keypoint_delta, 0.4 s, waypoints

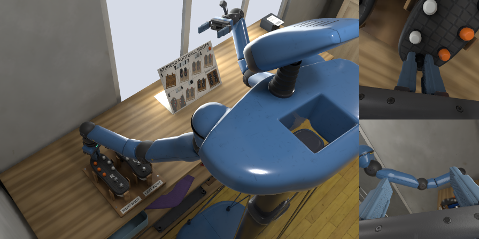R 172 943 1242, -64 -13 -76, -76 24 60, 94. L -365 1457 892, 0 100 0, -44 0 -90, 14. Base. Camera 2388, 3 79 61, 100 -4 0

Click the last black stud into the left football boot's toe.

R500500500 L501499500494501491505501510
